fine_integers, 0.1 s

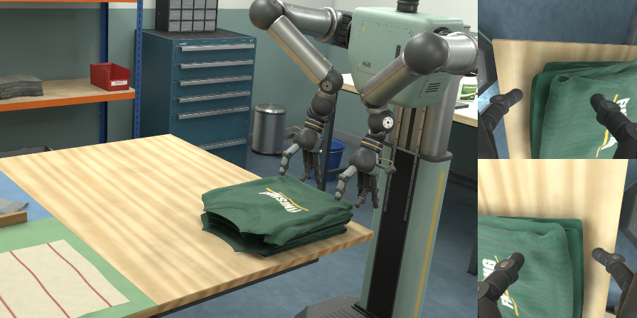R 389 -60 92, 41 1 -91, -91 -5 -41, 81, tips 0 -49 145, 23 102 130, 0 49 146, -23 100 132. L 379 166 94, 40 2 -91, 91 5 40, 81, tips 0 49 145, 23 -102 130, 0 -49 146, -23 -98 133. Base. Camera 1626 1265 733, -58 -75 -32, -80 59 8
38858,-6048,9181,-20386,19330,-4239,8099,0,-4942,14486,2303,10192,12987,0,4927,14630,-2303,9984,13164,37856,16573,9400,19424,20505,4366,8080,0,4929,14472,2303,-10195,12983,0,-4921,14628,-2303,-9782,13335,0,0,0

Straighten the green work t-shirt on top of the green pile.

38742,-6063,10003,-20899,19783,-3529,8090,0,-4961,14495,2303,10262,12935,0,4867,14639,-2303,10179,12984,37774,16596,10209,19857,20980,3578,8061,0,4952,14450,2303,-10310,12903,0,-4921,14615,-2303,-10108,13028,-1,7,4
